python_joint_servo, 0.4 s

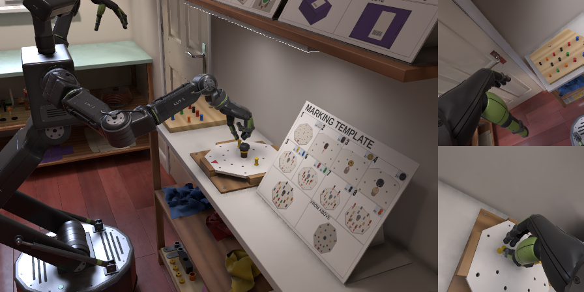R joints 63 66 -43 82 60 -71 22, 568 -494 79, 7 -3 -100, 97 -23 7, 7, tips 15 36 125, 24 57 126, 6 59 125, -10 40 66, -21 39 60. L joints 147 51 -79 119 114 -106 73, 288 175 343, 0 0 -100, -100 0 0, 96, tips 15 12 123, 21 -106 124, 4 -106 125, -13 -107 122, -28 -104 102. Torso joints 326. Base. Camera -25 -1737 685, 35 84 -42, 92 -38 0
right.servo_j([1.102, 1.156, -0.759, 1.435, 1.045, -1.245, 0.391])
right.gripper.move(0.007)
right.move_thumb(0.015, 0.036, 0.125)
right.move_index(0.024, 0.057, 0.126)
right.move_middle(0.006, 0.059, 0.125)
right.move_ring(-0.010, 0.040, 0.066)
right.move_little(-0.021, 0.039, 0.060)
left.servo_j([2.558, 0.882, -1.378, 2.069, 1.994, -1.855, 1.270])
left.gripper.move(0.096)
left.move_thumb(0.015, 0.012, 0.123)
left.move_index(0.021, -0.106, 0.124)
left.move_middle(0.004, -0.106, 0.125)
left.move_ring(-0.013, -0.107, 0.122)
left.move_little(-0.028, -0.104, 0.102)
torso.move(0.326)
base.move(0.000, 0.000, 0.000)

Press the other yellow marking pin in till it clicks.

right.gripper.move(0.000)
right.move_thumb(0.015, 0.042, 0.125)
right.move_index(0.024, 0.050, 0.125)
right.move_middle(0.006, 0.052, 0.125)
right.move_little(-0.021, 0.039, 0.059)
